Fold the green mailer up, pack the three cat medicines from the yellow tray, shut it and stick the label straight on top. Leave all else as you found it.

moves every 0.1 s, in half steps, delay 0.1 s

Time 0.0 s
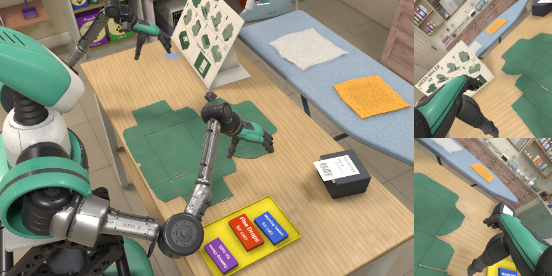C546 R526729462499600500594501534096t515488623i521606624m504606625r487607622l472604602e480705375 L447706560500600501406500466096t515512623i521394624m504394625r487393622l472396602e365717546

hold
B498503505
B492511518
B484520533
B478526543
L487500507 B478526544
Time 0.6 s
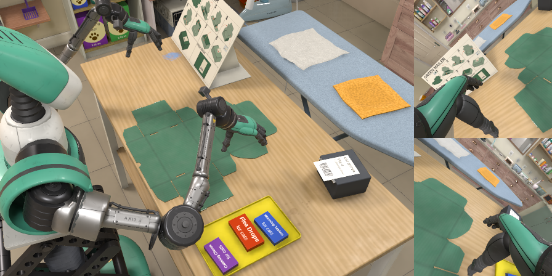C546 R519730473499600500592501539096t515488623i521606624m504606625r487607622l472604602e478705382 L434706566500600501408500461096t515512623i521394624m504394625r487393622l472396602e356717547

B482521536
B491511520
hold
hold
hold
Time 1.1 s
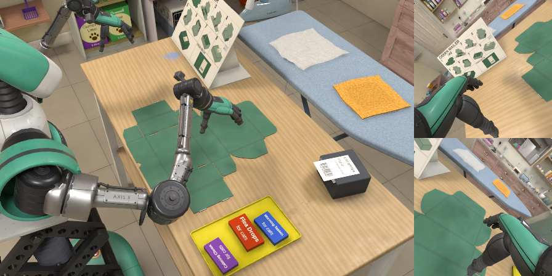C546 R505729490500600499588501547096t515488623i521606624m504606625r487607622l472604602e473705397 L413706575501600500412501453096t515512623i521394624m504394625r487393622l472396602e334717550

hold
hold
hold
R501500498
hold
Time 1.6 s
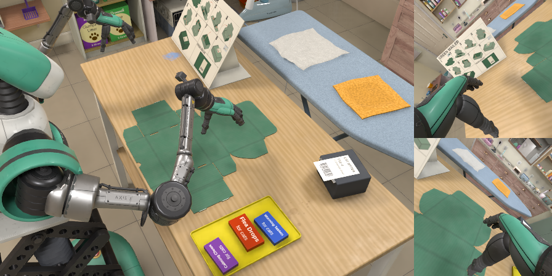C546 R506729490499600499588501547096t515488623i521606624m504606625r487607622l472604602e473705397 L413706575500600501412501453096t515512623i521394624m504394625r487393622l472396602e335717550

hold
hold
hold
Li499500500m500513500r500505501
Li496500500m500539491r500528499l501515506
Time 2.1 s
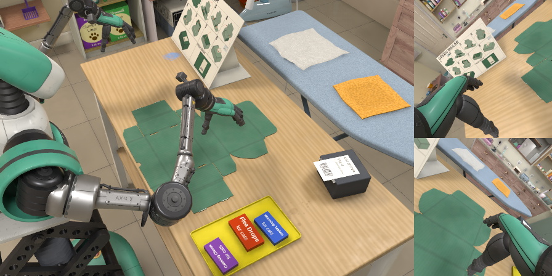C546 R506729490499600499588501547096t515488623i521606624m504606625r487607622l472604602e473705397 L413706575500600501411500453096t515512623i521394624m504394625r487393622l472396602e335717550

Li495500500m501557468r501560478l505546502
Li495500500m502547453r502559452l507563478
Lm502524459r504535447l506548454
Ll503520458
Ll501502479
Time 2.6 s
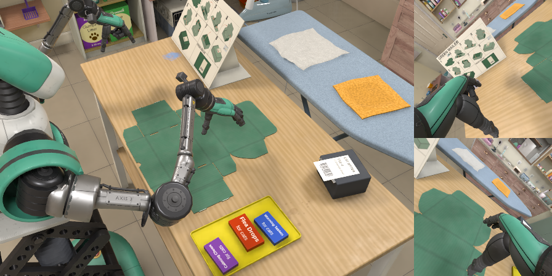C546 R506729490499600499588501547096t515488623i521606624m504606625r487607622l472604602e473705397 L414706575500600501412500453072t515512623i515395624m506456578r490460573l479462574e335717550

Lr500500498l500499493
Lr500500499l500499497
Ri499500500m500495500r500499500 Ll500499497
Ri497500500m500471496r500482501l500495503
Ri495500500m501446477r501452490l503467506 Ll501500499
Ri495500500m502447460r502437461l507440489
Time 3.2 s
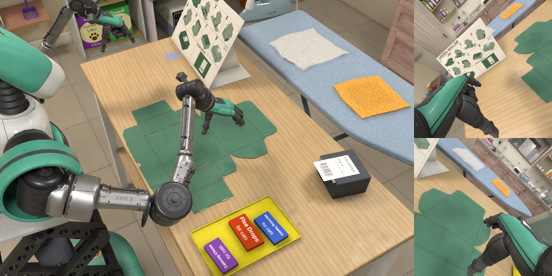C546 R506729490499600499588501547096t515488623i520606624m504597625r487602622l472604603e473705397 L414706575500600501411500453072t515512623i515395624m506457575r490460566l478461560e335717550

Rm502468455r502455449l507442460
Rm501489470r501481459l502469454
Rl501494468
Rr501500496l501501491
Rr501500498l501500498 Li500502501
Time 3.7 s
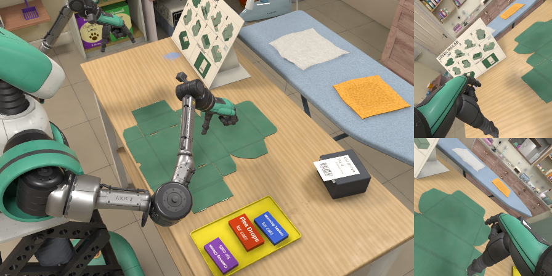C546 R506729490499600499588501547072t515488623i515605624m506544575r489540571l478539564e473705397 L414706575500600501411500453072t515512623i515395624m506457575r490460566l479461559e335717550

R485504499500486500500r500500498l501500498 L520514487500514500500t500494502i500512502
R463510497500462500500r500500498l500500498 L551536470499538497500t500489502i500517499
R447516494500444500500r500500498 L576556455499556497500t500489501i500514497
R444518492500438500500r500500498l500500499 L585560451499560497500t500489500i500510490
R443518494500436500500 L585560451500560496500t500492496i501510484
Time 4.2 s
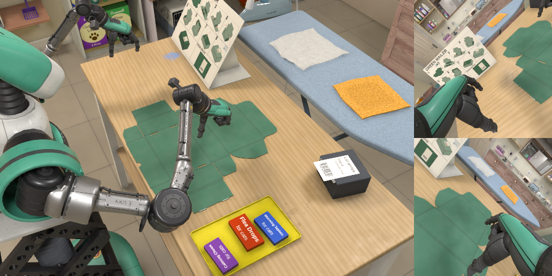C546 R500731489500600499576501565072t515488623i515605624m506544574r490540568l479539560e472707392 L422712570501600500404501473053t515503625i515412624m506457575r490460566l479461559e337719549

R442518496500436500500 L585560451498560495500t500490490i500504492
R442518496500438500500 L583562450498562495500t500488483i500503493
R442518496499438502500 L585562451498562495500t501488492i500503500m500500499
R442518496499438502500 L585562451498562495500t500486501i502515493m500500497r500500498l500500498
R444516496501438503500 L585560451499562497500t500501499i501501497m500499500r500501500l500500501
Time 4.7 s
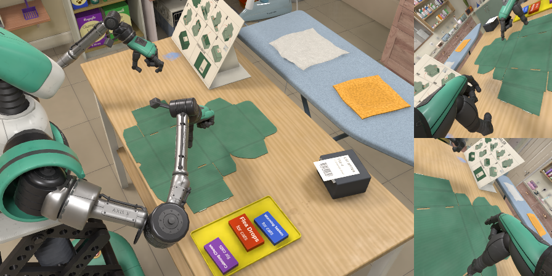C546 R485736488501600499531501595072t515488623i515605624m506544574r490540567l479539560e471710384 L443727558503600498403503526032t516485611i515421610m506457574r490460566l479461559e350722549

R444524496502438501500 L585560451499562497500t499499497i500501500m500499500r500500499l501500500
R445538495500440500500e496510496 L585560451500560496500t500505494i499492501m500500502r500500501l500500501
R457562496500452500500 L584560448498560495500t500502495
R477582497499474502500 L583560450498560495500
R492580498 L562560462499546497500
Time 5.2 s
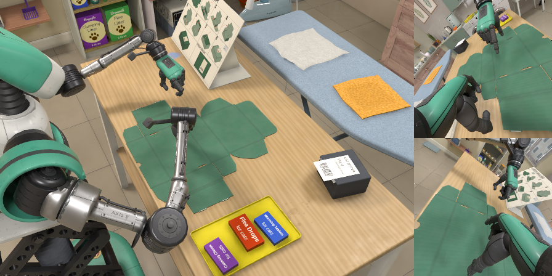C546 R472744487501600500481500598072t515488623i515605624m506544574r490540567l479539560e470712383 L464742546503600495430506571029t516484609i516423608m506456574r490460566l479461559e373723545

R498558499 L530560481501524498500
R500530500501500498500 L504552496
L496538503
L499528502
R501512498499500502500t501502501i501501500 L502526501
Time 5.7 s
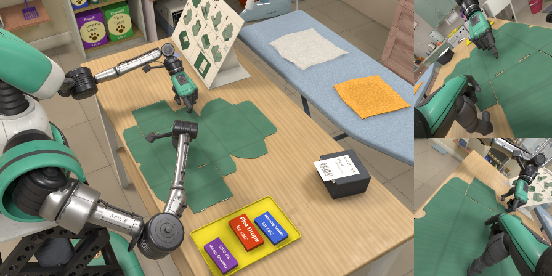C546 R471755487501600500478500597073t515486622i514605624m506544574r490540567l479539560e467717382 L472755540504600494447507584030t516484607i516421608m506457575r490460566l478461560e384722540

L502518501
Rt501503501 L500512500
hold
Ri502501500
Rt502503501
R500512500 L501510498t500501501
